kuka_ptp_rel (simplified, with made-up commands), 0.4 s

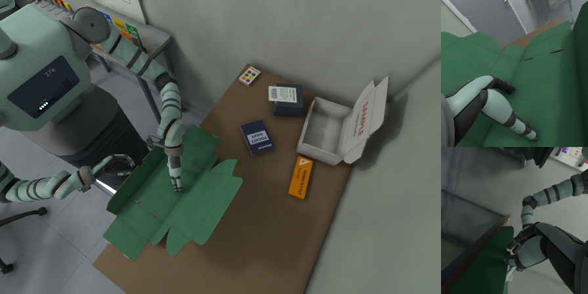R joints 4 21 -18 133 76 -58 -90, 401 -49 841, 83 39 -38, -36 92 16, 12, tips 12 27 105, 18 51 105, 3 52 105. L joints 49 23 -31 96 68 -84 33, 541 16 794, -5 -13 -99, -73 68 -5, 81, tips 12 9 104, 18 -86 105, 4 -87 106. Torso joints 178. Base. Camera 806 -107 1574, -22 37 -90, 85 53 1

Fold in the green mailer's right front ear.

R: PTP_REL {A1 0.58, A2 9.07, A3 4.42, A4 6.65, A5 4.12, A6 -8.20, A7 19.41}
R: GRIP(45.7)
R: SET_thumb({thumb_x -0.1, thumb_y -19.3, thumb_z 0.0})
R: SET_index({index_x 0.1, index_y 18.7, index_z 0.1})
R: SET_middle({middle_x -0.4, middle_y 17.6, middle_z -0.2})
L: PTP_REL {A1 0.04, A2 -0.03, A3 0.01, A4 -0.17, A5 0.03, A6 0.07, A7 -0.12}
L: SET_middle({middle_x -0.4, middle_y -0.9, middle_z 0.0})
